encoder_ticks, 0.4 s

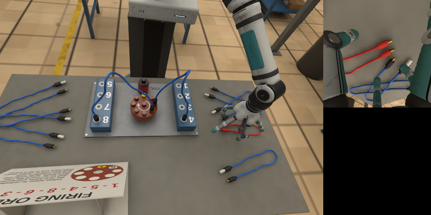R joints -37 66 60 0 54 -150, 612 411 866, -1 -1 -100, -99 -10 1, 110, tips 0 -66 147, 113 -37 129, 36 50 147, -36 50 147, -113 -37 129. Torso joints 755. Base. Camera 988 10 1537, -54 9 -84, -2 99 12
1633,2804,2729,2052,2667,345,110,0,-66,147,113,-37,129,36,50,147,-36,50,147,-113,-37,129,755,0,0,2048

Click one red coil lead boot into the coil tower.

1634,2843,2675,2052,2669,326,81,0,-54,147,112,-36,129,25,35,147,-26,36,147,-113,-37,129,755,0,0,2048
